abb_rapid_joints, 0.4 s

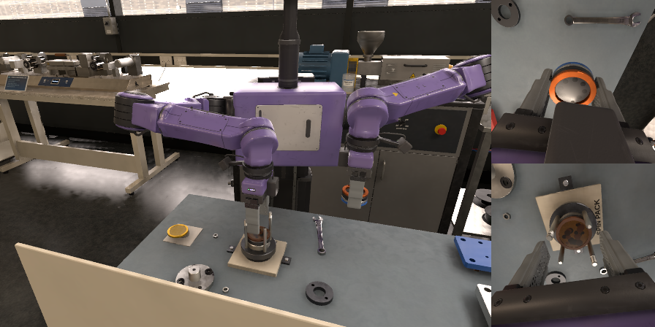R joints 108 37 78 115 -46 -101 31, 420 -83 115, -1 0 -100, -97 25 1, 72. L joints 132 48 63 123 -34 -97 -9, 397 147 171, 0 0 -100, -97 25 0, 59. Torso joints 720. Base. Camera 1064 -57 557, -91 -7 -41, -7 100 -2
T_ROB_R: MoveAbsJ [108.0,37.0,78.1,114.5,-46.0,-100.6,30.8], vmax, fine, tool0;
T_ROB_R: g_MoveTo 72.1;
T_ROB_L: MoveAbsJ [131.6,47.5,63.5,122.6,-34.3,-97.3,-8.5], vmax, fine, tool0;
T_ROB_L: g_MoveTo 58.7;
Set_torso [719.9];
Set_base [0.0,0.0,0.0];

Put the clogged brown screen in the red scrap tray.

T_ROB_R: MoveAbsJ [103.9,36.8,76.5,115.2,-52.4,-97.0,30.3], vmax, fine, tool0;
T_ROB_L: MoveAbsJ [131.7,47.5,63.5,122.7,-34.3,-97.3,-8.5], vmax, fine, tool0;
T_ROB_L: g_MoveTo 48.5;
